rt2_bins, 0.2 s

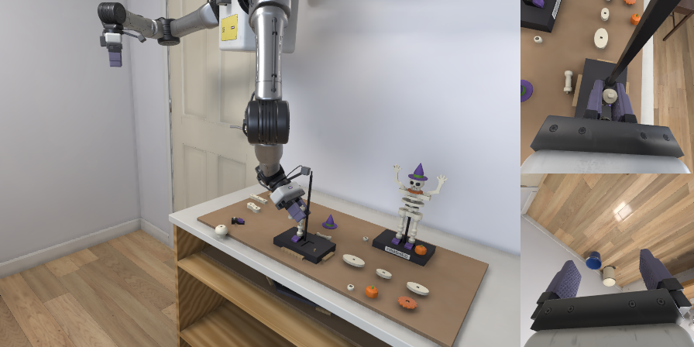R 448 -304 1321, 0 0 -100, 0 100 0, 94. L -75 315 917, -39 68 -62, 87 50 0, 17. Base. Camera 385 1177 1366, -33 -89 -32, -94 33 5

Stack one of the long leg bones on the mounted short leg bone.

0 128 128 128 128 128 128 0 128 128 126 128 128 128 254 128 128 128
